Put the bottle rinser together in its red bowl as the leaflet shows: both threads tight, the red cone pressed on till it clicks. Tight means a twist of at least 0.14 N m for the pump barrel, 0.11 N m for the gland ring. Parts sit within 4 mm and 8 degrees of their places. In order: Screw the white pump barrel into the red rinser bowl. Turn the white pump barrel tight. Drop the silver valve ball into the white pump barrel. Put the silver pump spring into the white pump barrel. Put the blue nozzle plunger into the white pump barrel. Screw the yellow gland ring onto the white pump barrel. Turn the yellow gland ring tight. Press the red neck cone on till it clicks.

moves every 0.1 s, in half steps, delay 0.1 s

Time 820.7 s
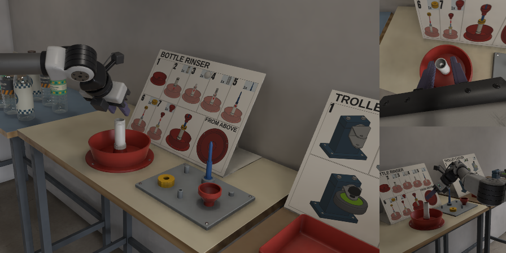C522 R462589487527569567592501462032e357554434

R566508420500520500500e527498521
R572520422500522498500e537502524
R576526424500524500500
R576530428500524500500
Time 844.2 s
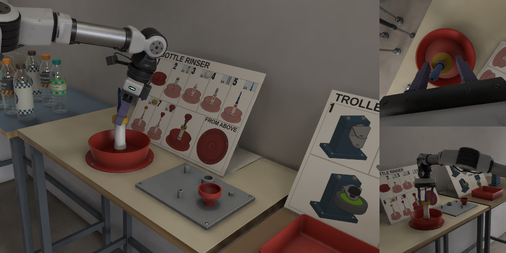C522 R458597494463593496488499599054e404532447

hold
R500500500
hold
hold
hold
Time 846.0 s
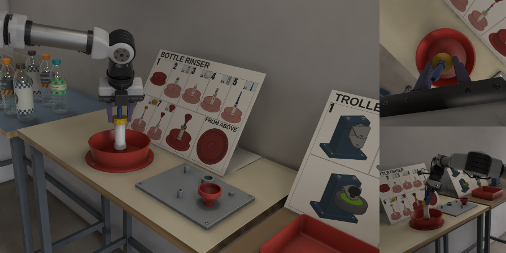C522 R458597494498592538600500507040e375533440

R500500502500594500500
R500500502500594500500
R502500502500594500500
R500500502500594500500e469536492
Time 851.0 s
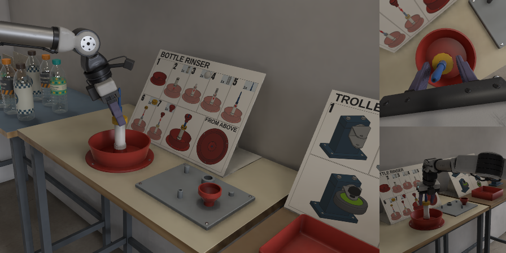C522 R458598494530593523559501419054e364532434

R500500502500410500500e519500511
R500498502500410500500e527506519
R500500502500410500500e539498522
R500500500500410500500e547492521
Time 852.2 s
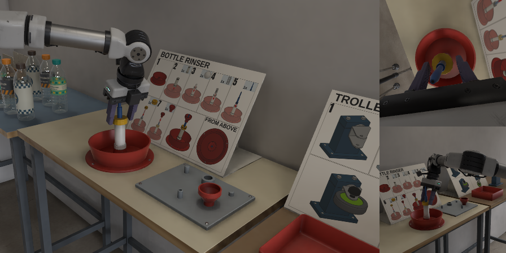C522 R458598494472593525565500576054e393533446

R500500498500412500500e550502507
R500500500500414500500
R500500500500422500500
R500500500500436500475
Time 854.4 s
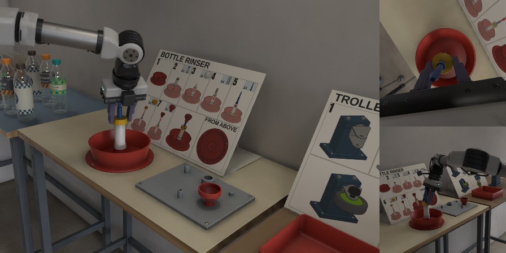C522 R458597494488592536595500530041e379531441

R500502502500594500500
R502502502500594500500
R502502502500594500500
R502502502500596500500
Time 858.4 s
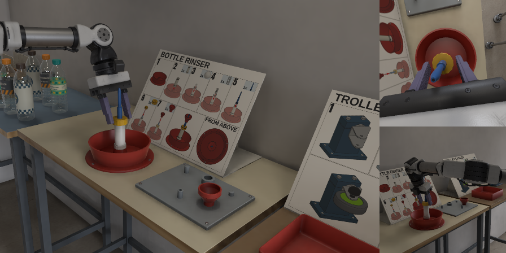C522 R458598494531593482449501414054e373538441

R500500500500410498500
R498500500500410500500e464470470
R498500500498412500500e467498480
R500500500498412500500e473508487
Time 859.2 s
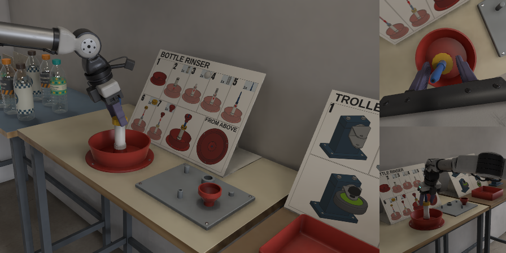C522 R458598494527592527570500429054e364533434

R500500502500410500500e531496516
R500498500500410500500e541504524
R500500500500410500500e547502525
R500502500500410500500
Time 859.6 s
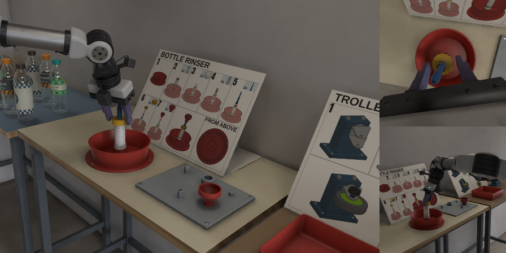C522 R458598494507592538599500484054e371533438

R498502500500410500500
R498498500500410500500e571468516
R500500500500410500500
R500498500500410502500
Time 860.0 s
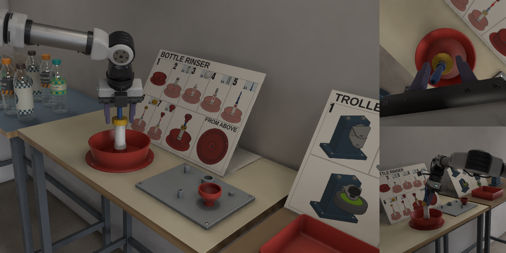C522 R458598494486593535593499538054e384528442

R500502498500410502500
R500500500500412500500
R500500500500412500500
R498500500500410500500
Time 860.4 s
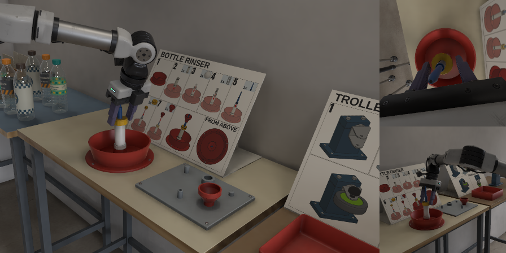C522 R458598494469593521553499585054e397529445

R500500498500412500500
R500500498500422500500
R500500500500438500476
R500500500500462500500
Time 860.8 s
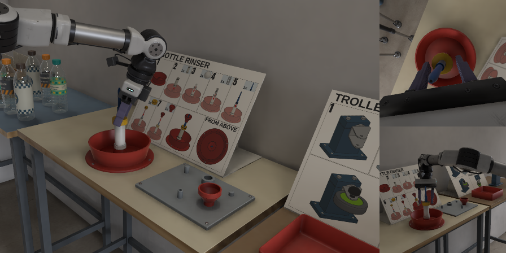C522 R458598494463593498493499600054e404532447

hold
hold
hold
hold
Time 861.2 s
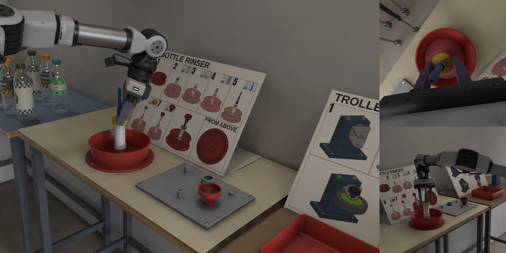C522 R458598494463593496486499599041e404533447

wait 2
R500500502500526500500
R500500502500552500500
R500500502500574500500
R500500502500584500500
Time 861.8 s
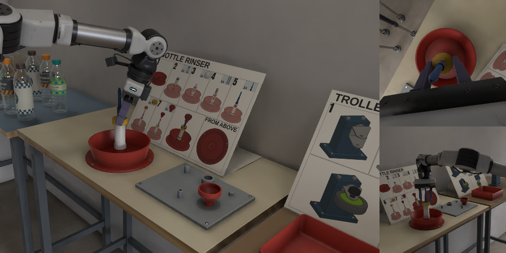C522 R458598494463593507517499599041e401531446

R500500502500590500500
R500502502500590500500e442510493
R500502502500590500500e434526496
R500500502500590500500
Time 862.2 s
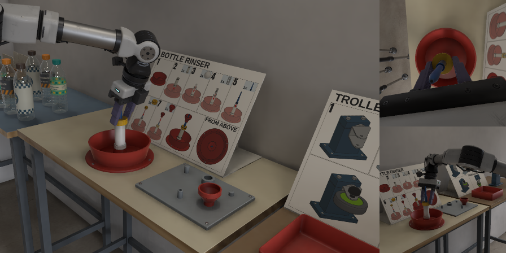C522 R458598494472593525566499575041e390531445

R500500502500592500500
R500500502500592500500
R500500502500590500500
R500500502500590500500
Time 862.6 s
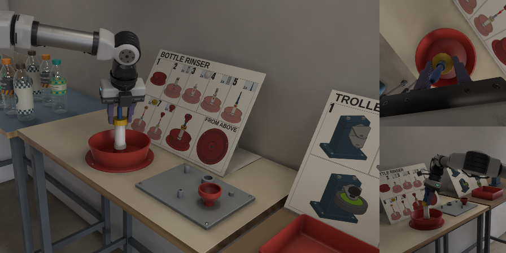C522 R458598494492592537598500521041e377533441

R500500502500590500500
R500500500500590500500
R500500500500590500500
R500500500500590500500
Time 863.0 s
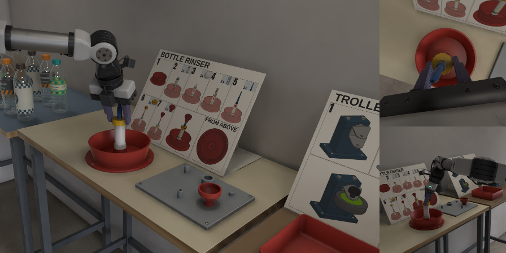C522 R458598494515592535591501459041e365539437

R500500500500590500500e471536492
R500500500500592500500
R500500500500592500500
R500500500500590500500
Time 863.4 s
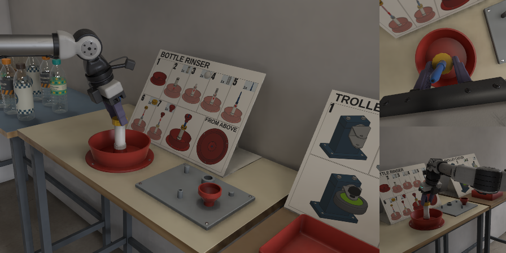C522 R458598494533593519549501413041e362548436

R500500500500590500500
R500500500500592500500
R500500500500592500500
R498500500500592500500
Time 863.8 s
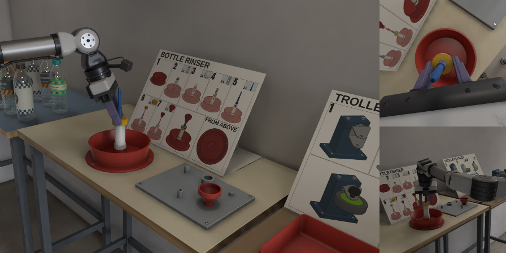C522 R458598494537593494480501402041e367555441

R498500500500592500500
R500500500502590500500
R500500500502582500500
R502502500500568500500
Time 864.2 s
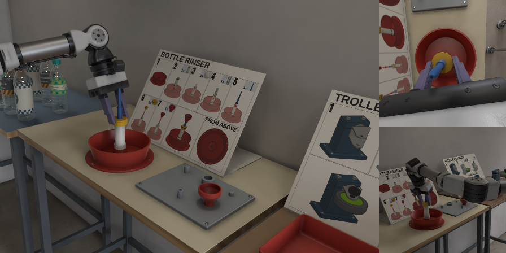C522 R458598494529593476434501425042e378557446

R500502500502544502500
R500502500
R500502500502504500500
hold
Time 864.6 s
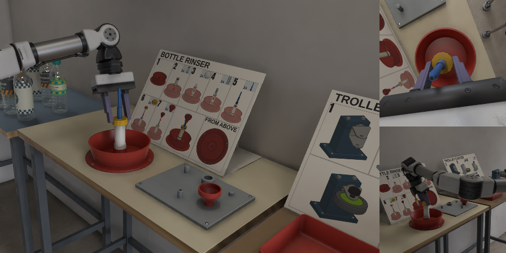C522 R458598494521593470417500444041e383556448

hold
R500502500500502500513
hold
hold
hold
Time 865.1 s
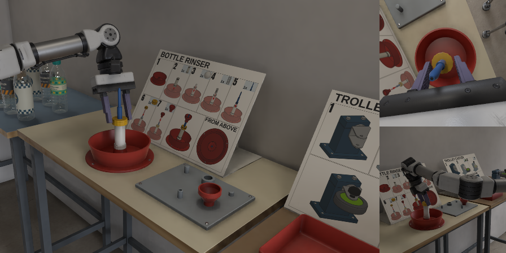C522 R458599494521593470417500444054e383557448

hold
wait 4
R500480500500498500500
R500458500500496500500
R500430500498488498500
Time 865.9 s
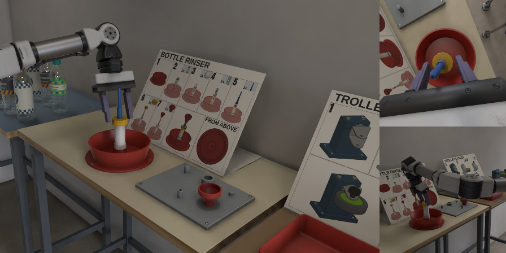C522 R458595494521593470418500443054e383555448

R502414500496480496500
R502408500496472494500
R502414498494468494500
R507434488494468494500
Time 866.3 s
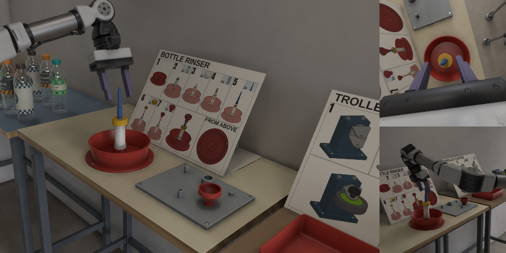C522 R459575494531591472431501428054e382547446

R519458475494472494500
R535484452496468494500
R548500431494464492520e453504483
R556512421493460490500e451506481
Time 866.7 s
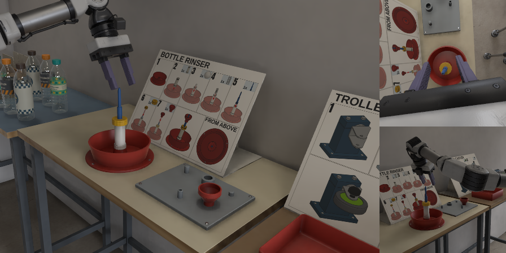C522 R465572485539589477447501415054e375546443

R556518421493460490500
R556524423495458490500
R554526425495456488500
R554526427497456488500
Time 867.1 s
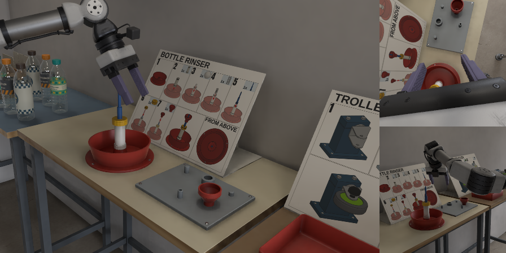C522 R476576470551585487474501403074e367547439

R554528429497458488500
R556530429499460488500
R556532431499460488500
R554534431499458490500
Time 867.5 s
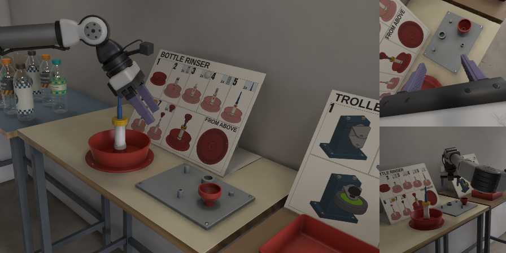C522 R489583454560580505506501400074e364542437

R554534433499458490500
R554538433501458490500e549448509
R554540435503460490500e566500532
R559544437503460490500e587528547
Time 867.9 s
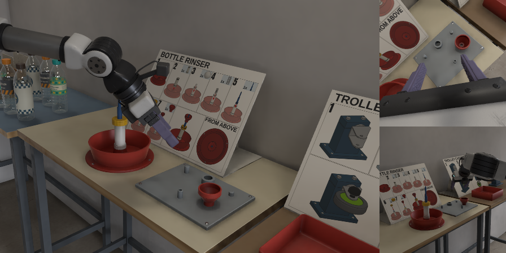C522 R500590440562575523534501406074e373534439

R561548440503458488500e613534550
R561552448503464490500e621538545
R558552459504474492500e620542533
R545548477502486496500
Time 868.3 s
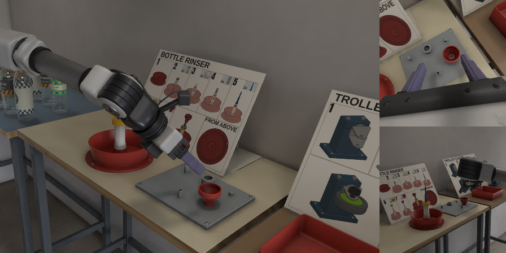C522 R511600431560572536552500415074e396542449

R530536492
R512520499500498500500
hold
R500500500
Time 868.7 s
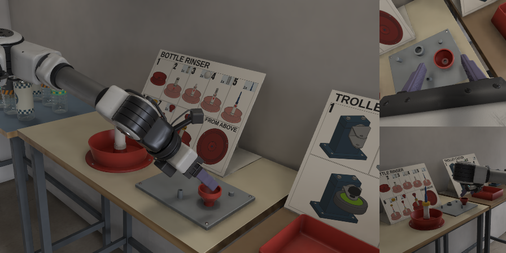C522 R515605430559571538554500416074e403545450

hold
hold
R508516506
R519530511
R523540513
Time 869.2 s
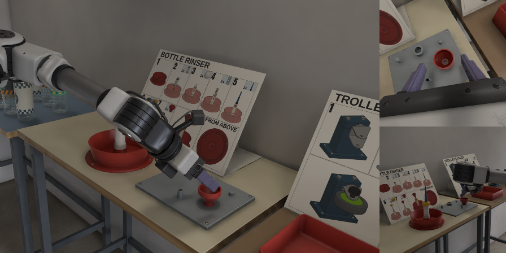C522 R517608431559571538554500416074e404547451

R521538513
R517534511
R517526511
R510516505
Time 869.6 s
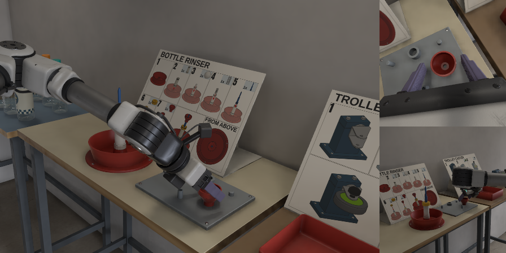C522 R521615434559571538554500416074e408553452

hold
hold
R500500500500500500467
R500500500
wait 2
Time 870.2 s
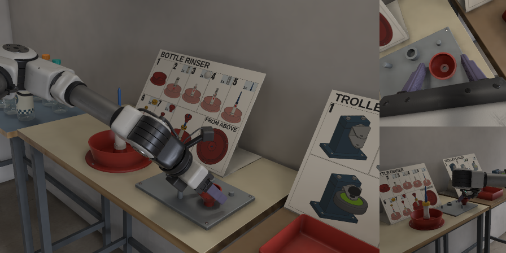C522 R521615434559571538554500416071e408553452

hold
hold
hold
hold
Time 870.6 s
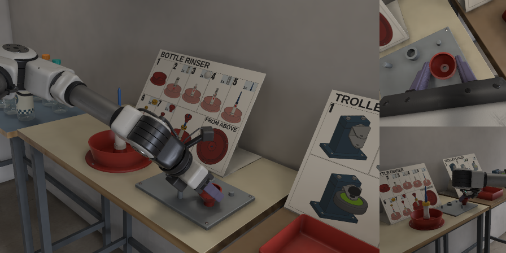C522 R521615434559571538554500416052e408553452

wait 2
R500482500e500478498
R496460504500498500500
R483434517500496500500
R468422532500492500500
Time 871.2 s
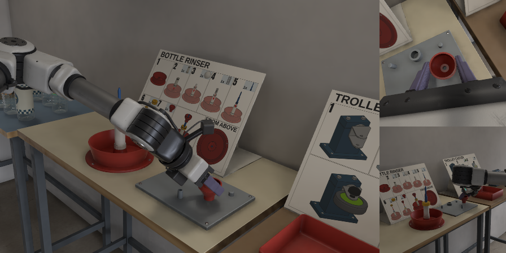C522 R520608435559571539555500417052e406548451

R455418547500486500500
R445422555500480500500e437446480
R439428563500476500500e435450476
R438432566500476500500e434456474
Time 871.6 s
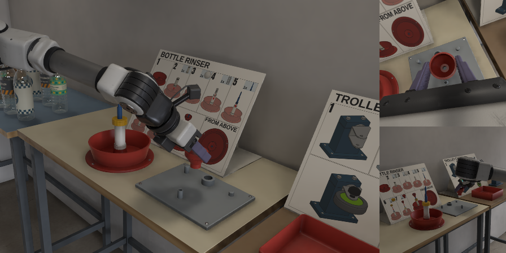C522 R508591447552571547567500426052e393537447

R436438568500476500500
R434440570500476500500
R432444570500476500500
R430446570500478500500e443510481
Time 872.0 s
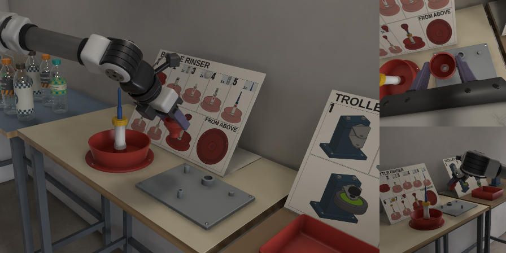C522 R494579461544571555578500438052e380531441

R430448572502478502500e447518485
R430450572500476500500
R428452574500476500500
R426454572500476500500
